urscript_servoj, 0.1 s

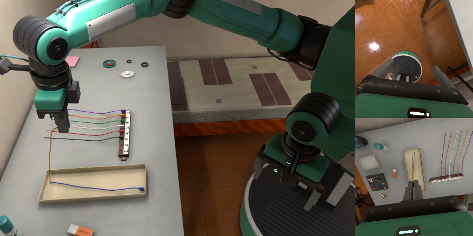R joints -58 140 51 52 115 -90 49, 733 -496 240, 5 -6 -100, -71 -71 1, 4. L joints 90 9 -77 98 -88 103 -91, 497 -66 150, 0 0 -100, 0 -100 0, 110. Torso joints 489. Camera 926 -6 702, -56 -47 -69, -65 76 1
servoj([-1.0139, 2.4506, 0.8976, 0.9032, 2.0100, -1.5629, 0.8601]) # right
rq_move(245) # right
servoj([1.5768, 0.1612, -1.3397, 1.7163, -1.5334, 1.8002, -1.5817]) # left
rq_move(0) # left
set_torso([0.489])

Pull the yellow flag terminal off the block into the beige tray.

servoj([-0.9644, 2.3730, 0.8819, 1.1558, 2.0077, -1.5138, 1.0143]) # right
rq_move(254) # right
servoj([1.5766, 0.1614, -1.3398, 1.7152, -1.5337, 1.8000, -1.5830]) # left
